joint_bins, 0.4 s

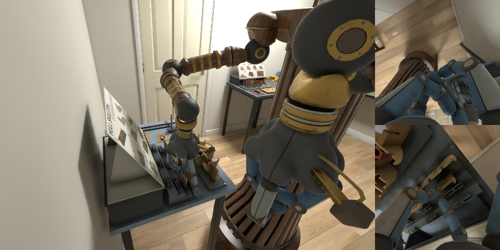R joints 22 78 -98 105 75 -92 83, 589 8 116, 0 -11 -99, 100 0 0, 12, tips 0 -16 179, 146 0 158, 0 16 179, -146 0 157. L joints 73 93 -79 115 98 -99 -117, 581 412 357, -1 0 -100, 94 35 -1, 4, tips 0 16 165, -25 0 113, -1 -7 177, 15 0 151. Torso joints 382. Base. Camera 812 545 645, -36 -80 -49, -92 39 4

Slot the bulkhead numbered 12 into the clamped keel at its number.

128 124 124 127 121 131 129 15 128 128 128 128 128 128 128 128 128 128 128 128 128 128 128 128 128 128 128 5 128 128 128 128 128 128 128 128 128 128 128 128 128 128 128 128
